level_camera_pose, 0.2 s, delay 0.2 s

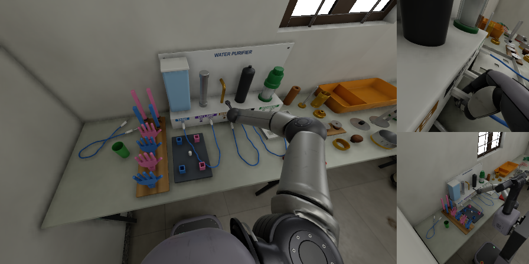R 243 598 546, -9 88 47, 98 0 19, 0, tips 8 37 101, 15 40 102, 6 39 52, -9 36 47. Base. Head -11 53. Camera 624, 0 80 60, 100 0 0
R561650386491588547598500519000t500500500i500500500m500500500r500500500 B500500500 E500500

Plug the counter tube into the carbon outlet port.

R560649386491587548598500519000t504485504i498516503m500497508r500497506
